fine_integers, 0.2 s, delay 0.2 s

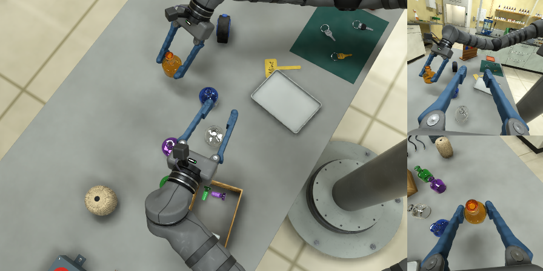R 734 2 89, 30 64 -71, 91 -42 0, 53. L 541 138 232, -9 -98 -17, -100 9 0, 44. Camera 437 411 1020, 15 -26 -96, -94 -35 -5
73413,223,8901,-21649,-13920,-9029,5267,54119,13760,23197,12588,-13797,10609,4400

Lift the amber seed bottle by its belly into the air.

64020,5377,13268,-20721,-14816,-8610,4313,56193,13077,22007,12605,-13792,10603,4400
